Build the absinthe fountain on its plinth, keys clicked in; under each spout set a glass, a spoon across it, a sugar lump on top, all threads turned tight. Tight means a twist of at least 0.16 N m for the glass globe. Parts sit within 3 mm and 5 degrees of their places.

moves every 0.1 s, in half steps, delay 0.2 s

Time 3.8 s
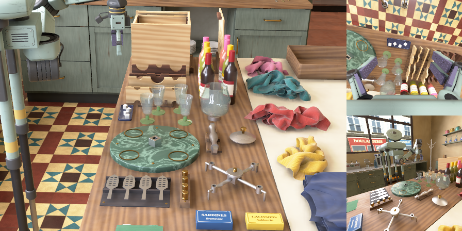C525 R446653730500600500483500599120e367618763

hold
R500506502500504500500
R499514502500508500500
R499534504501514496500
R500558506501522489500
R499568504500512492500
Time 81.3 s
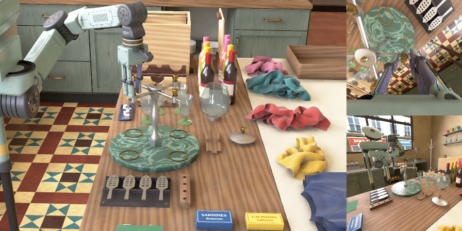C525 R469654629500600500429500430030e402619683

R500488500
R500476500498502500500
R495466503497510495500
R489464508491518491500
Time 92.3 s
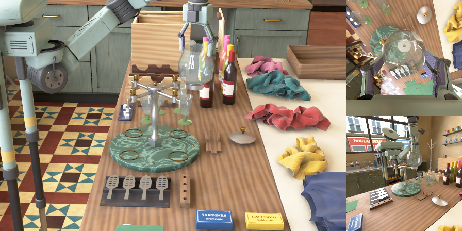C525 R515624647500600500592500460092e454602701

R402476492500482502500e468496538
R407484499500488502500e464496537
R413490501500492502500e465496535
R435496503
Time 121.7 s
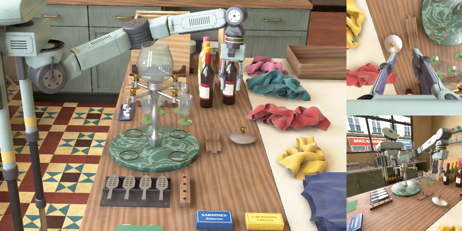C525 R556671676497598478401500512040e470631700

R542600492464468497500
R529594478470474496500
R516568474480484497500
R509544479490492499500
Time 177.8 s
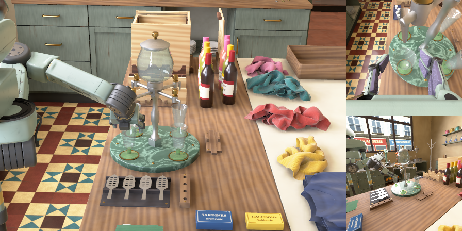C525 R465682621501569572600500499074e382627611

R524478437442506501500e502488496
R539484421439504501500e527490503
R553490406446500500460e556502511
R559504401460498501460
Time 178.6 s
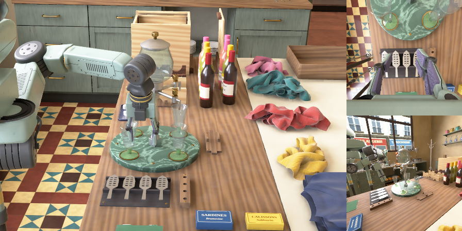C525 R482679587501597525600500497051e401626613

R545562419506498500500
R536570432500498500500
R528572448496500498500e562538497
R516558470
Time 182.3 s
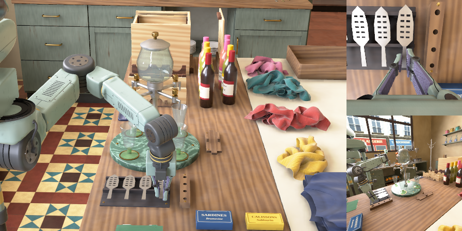C525 R494707566499596528600500503009e430633610

R540424559517442506500
R547432573518440508500
R550444579517440506500
R550452585513440505500e545494475
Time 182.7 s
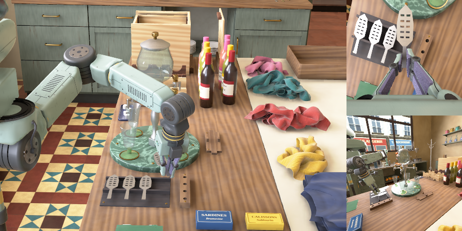C525 R501691576484593533591501542009e436623605

R551456589508438506500e547498474
R549464593504436504500e548488467
R548468594501436499500e547492468
R545474597500436492500
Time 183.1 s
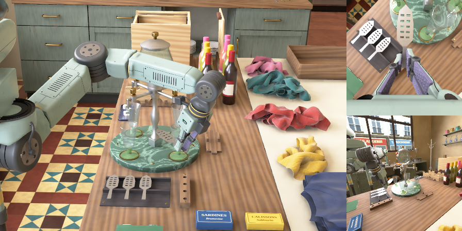C525 R511681594465590527563501578009e446621599

R542484600499438487500
R536496599498440483500
R529506595501440480500
R519518580502440482500
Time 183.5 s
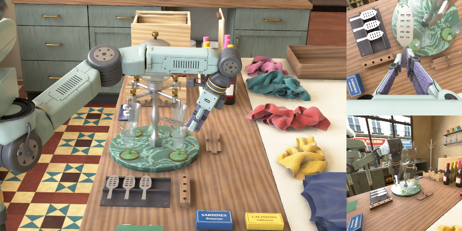C525 R520676614462592507521501598009e456626594

R507524553504448486500
R502522526505464493500e501498499
R498512513503476497500e499476490
R498504504501486499500e501476489
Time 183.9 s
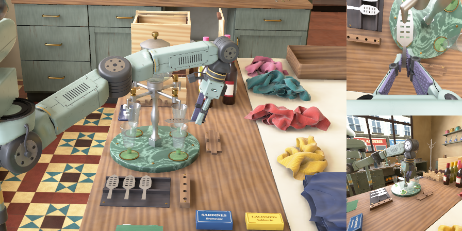C525 R523679628472596494480500598009e459630593

hold
hold
R500500500
hold
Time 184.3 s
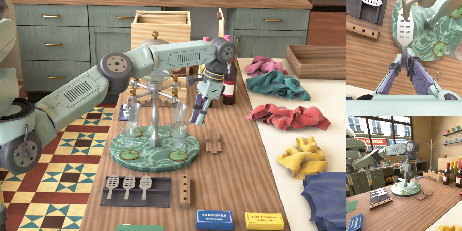C525 R523680629473596493472499596009e459627591

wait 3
R500504500
R500510500
R500512500
R500510500
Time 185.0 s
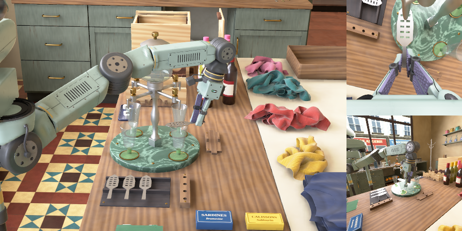C525 R523681629473596493473499596009e459627592

R499506501
hold
hold
hold
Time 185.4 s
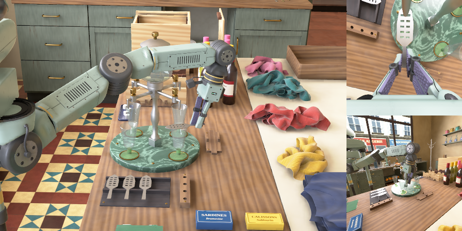C525 R523682629473596493473499596009e459628592

R501500499500502500515
hold
hold
hold
hold
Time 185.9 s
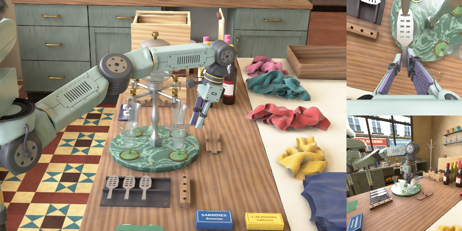C525 R523682629473596493473499596020e459628592

hold
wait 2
R503488500
R506474500500504500500
R509452495499520501500
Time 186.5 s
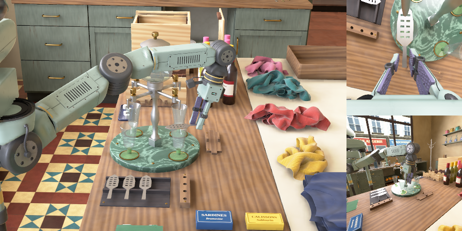C525 R523682629473596493473499596024e460628592

R508438485498540504500
R499440466500554508500
R487456447502558514503e474434492
R477478429503558519500
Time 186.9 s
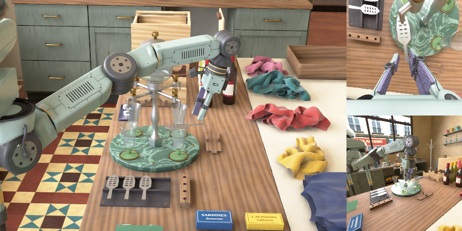C525 R524670625469595500498500600024e462623587

R470496419503558521500
R466510409506560522500
R464520406509558522500e467460500
R462530405510556520500e477482507
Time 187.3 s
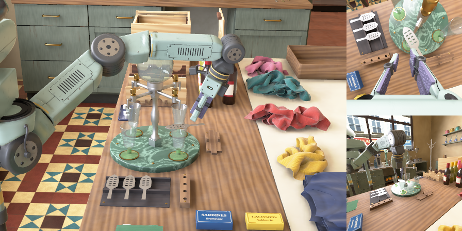C525 R519668609460590519540499592027e454609586

R464538406512554519500e485496511
R463542409512552516500e493500507
R462546410511550512500e497500503
R458552414508550509500e499514511
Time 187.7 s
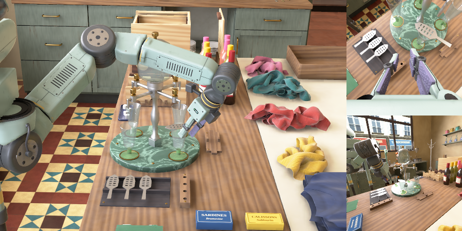C525 R511676590461581543573499568027e450606587

R457552420504548504500e498524518
R450558424496548501500e490536533
R442560433487544498500e476544546
R430558453473538494500e440540562
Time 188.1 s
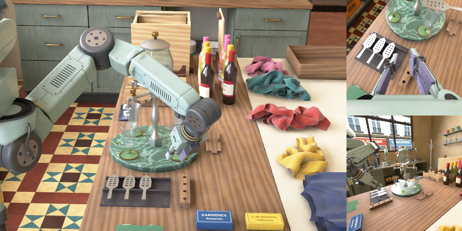C525 R501687573477578558593499537027e448610591

R422556471461534492500e404542576
R423548486454530493500e375572591
R436536501455526495500e370588583
R463524507469520498500
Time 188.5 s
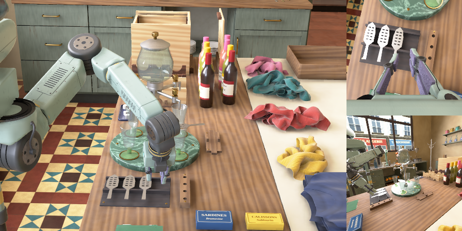C525 R486698565495591542599500511027e431621606

R483514505483516499500
R496506501
R499502501499502501500
hold
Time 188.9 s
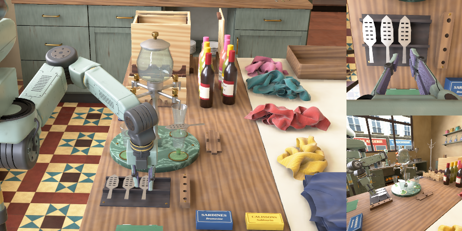C525 R481701566501596528600499500027e417629613

hold
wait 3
R501510499
R503520500
R503534500
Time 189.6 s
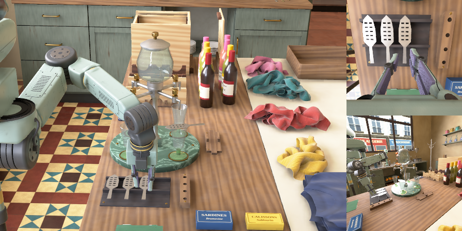C525 R481702566500596528600500500027e418630613

R500542500
R500540500
R500528500
R500514500
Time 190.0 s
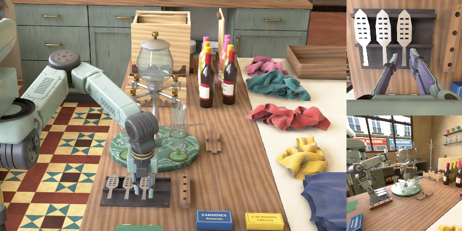C525 R481710566500596528600500500027e420633613

hold
R500504500500502500473
hold
hold
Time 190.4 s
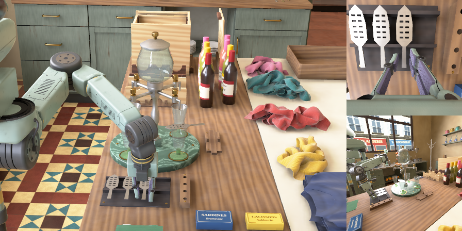C525 R481711566501596528600499499027e420634613

hold
hold
hold
hold
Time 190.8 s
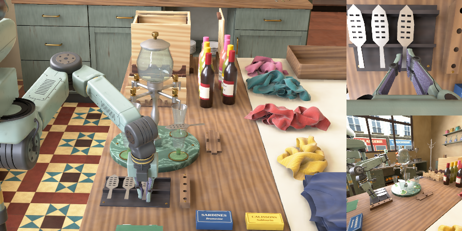C525 R482711566501596528600499499010e420634613

hold
hold
hold
R497490500
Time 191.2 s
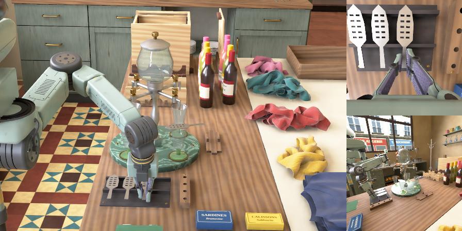C525 R482711566501596528600499499009e420634613

R497474500501498501500
R501448501511498501500
R506430503520498501500
R509420510527498500500
R513414520530500500500
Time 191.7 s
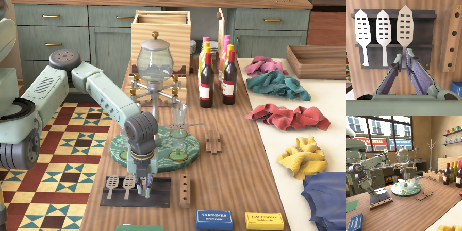C525 R481704566500595532600500500009e422627611

R511416539516502499500
R506420557499502499500e437484505
R491428576484500501500
R480444585479498500500
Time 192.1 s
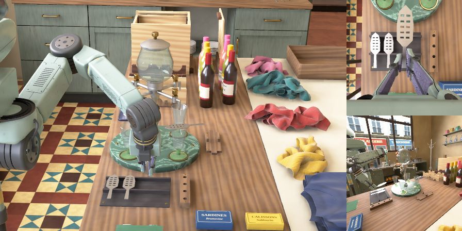C525 R484686572501589545600499499009e418617608

R470460592477496499500
R461478592482492500500
R454494595489484499500
R453510588494476500500
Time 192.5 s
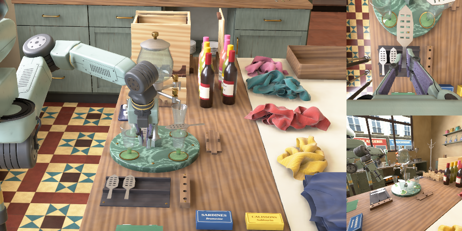C525 R479676590501595531600499501009e396623612

R463520569499472499500
R475524547501472501500
R487520528501478501500
R494512514501486501500
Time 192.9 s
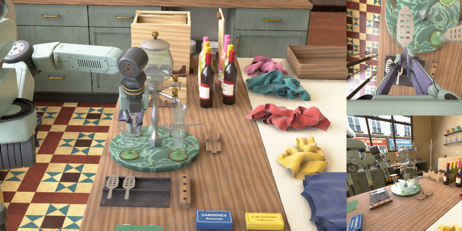C525 R470678606496596527598499518009e385626612

R498506504501492499500
hold
R500500500500500500500
hold
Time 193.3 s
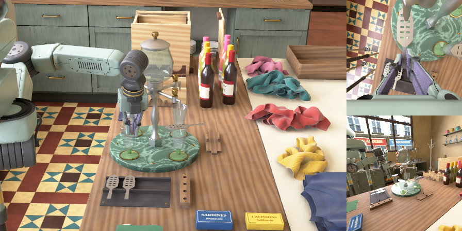C525 R469680609493596527596499528009e385626612

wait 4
R501504499
R501510499
R500512500
R500512500
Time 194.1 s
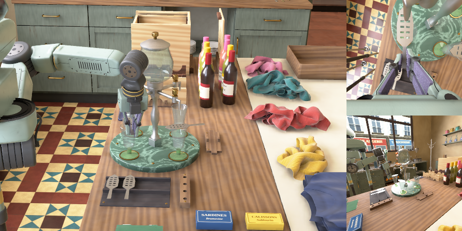C525 R469681609493596527596499527009e385627612

hold
hold
hold
R500500500500500500515
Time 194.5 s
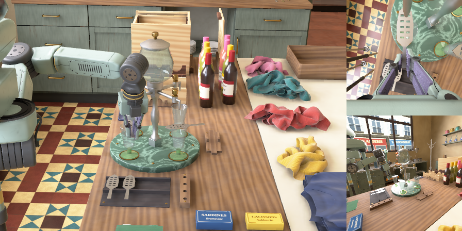C525 R469682609493596527596499527009e385627612

hold
hold
hold
hold
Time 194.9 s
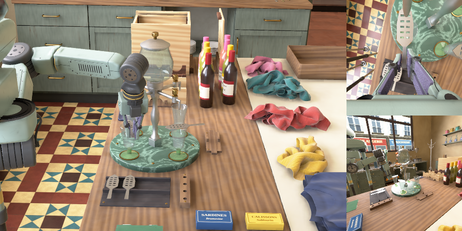C525 R469682609493596527596499527020e385627612

hold
Re503518506
Re505536512
Re506544513
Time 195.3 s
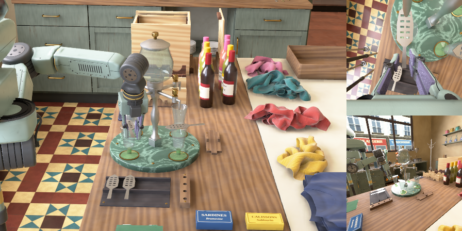C525 R469682609493596527596499527024e385629612

Re508544512
R501492499
R502482496500502500500e503488497
R500478494500516500500
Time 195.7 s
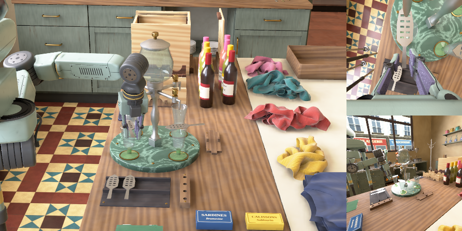C525 R469682609493596527596499527024e387636615

R499482496500536500500
R497486497497550500500
R496484498494558500500
R483482499490560501500
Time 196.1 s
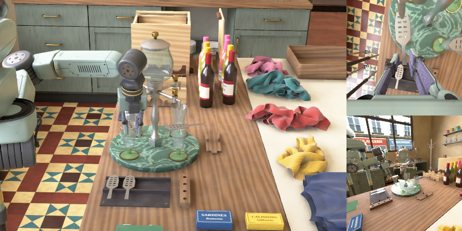C525 R469678608498596527599499511024e383635614

R466482501489556502500
R441492500491526502500
R421508496499486501500
R422526495507458499500e444538483
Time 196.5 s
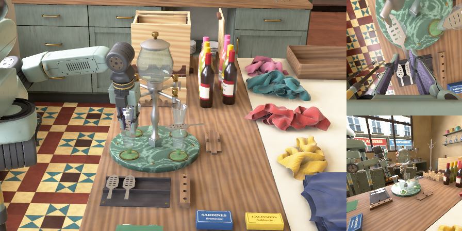C525 R464675608507598520596499471024e373640612

R442540496514446498500e473550494
R467550500511442501500e496526501
R486556505507446502500e506488500
R498546507501460501500e506472500
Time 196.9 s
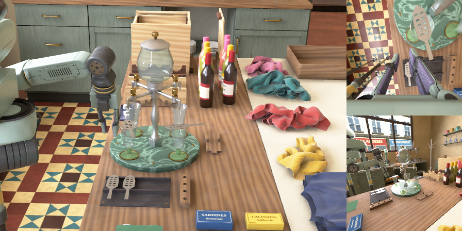C525 R450681607502596527600498500024e364647609

R503530506500474500500e506476500
R501514504500486500500e503486500
Re500496500
hold
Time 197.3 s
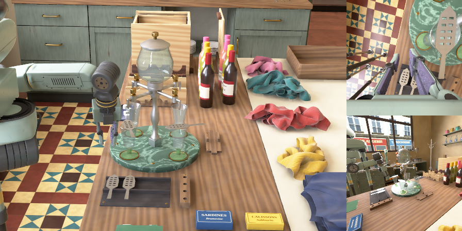C525 R449689608493596527596499526024e366642609

R500500500
hold
Re503516503
Re510540508
Re512558511
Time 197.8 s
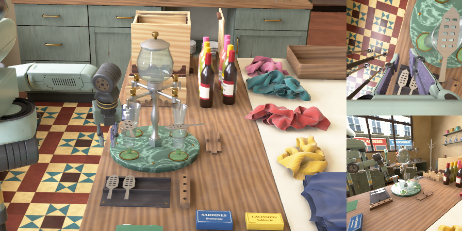C525 R449690608493596527596499527024e366643609

hold
Re506518503
R500500500
hold
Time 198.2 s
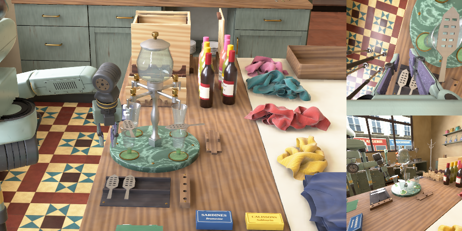C525 R449690608493596527596499527024e367651611

hold
hold
B499501500
B497504500
B493510500
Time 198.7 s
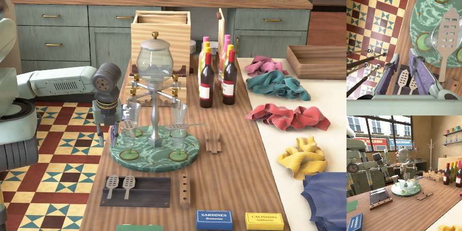C525 R449690608493596527596499527024e368652611

B490516500
B486521500
B483525500
B480530500
